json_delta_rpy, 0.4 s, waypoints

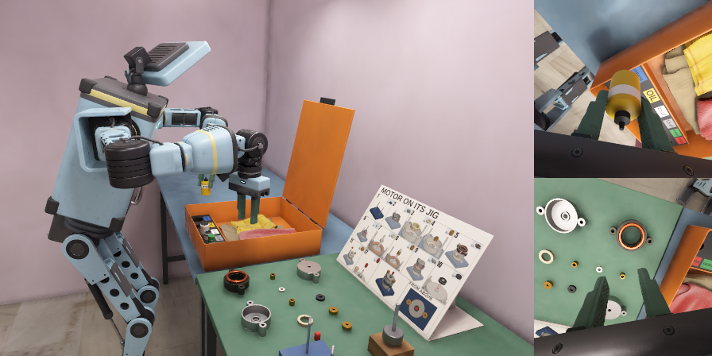R 424 -454 246, 0 -1 -100, -64 77 0, 36. L 317 62 181, -16 -24 -96, 83 -55 -1, 36. Base. Camera 291 -1415 642, 18 94 -28, 98 -17 5

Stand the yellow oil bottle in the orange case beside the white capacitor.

{"right": {"position": {"x": -0.1, "y": -0.1, "z": 0.0}}, "left": {"position": {"x": -16.4, "y": -102.0, "z": -30.6}, "rotation": {"roll": -0.2, "pitch": -0.2, "yaw": 0.0}, "grip": 0.24}}
